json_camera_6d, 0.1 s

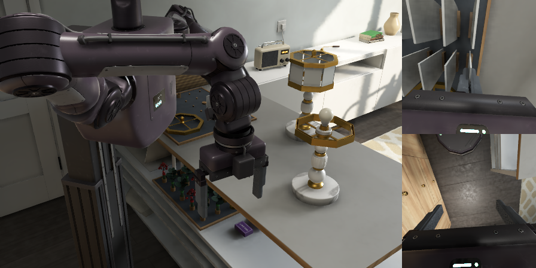R 56 124 759, 0 88 48, 88 -23 41, 110. L 113 -112 1808, 1 88 48, 56 39 -73, 2. Base. Camera 1594, -1 -88 -48
{"right": {"position": [0.056, 0.124, 0.759], "rotation": [-0.472, -0.422, 0.774, 0.881, -0.230, 0.413], "gripper": 0.110}, "left": {"position": [0.113, -0.112, 1.808], "rotation": [0.831, -0.275, 0.484, 0.556, 0.393, -0.732], "gripper": 0.002}, "base": [0.000, 0.000, 0.000]}

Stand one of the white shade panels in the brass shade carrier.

{"right": {"position": [0.056, 0.124, 0.759], "rotation": [-0.472, -0.421, 0.774, 0.881, -0.231, 0.412], "gripper": 0.110}, "left": {"position": [0.113, -0.116, 1.806], "rotation": [0.831, -0.275, 0.484, 0.557, 0.393, -0.732], "gripper": 0.000}, "base": [0.000, 0.000, 0.000]}
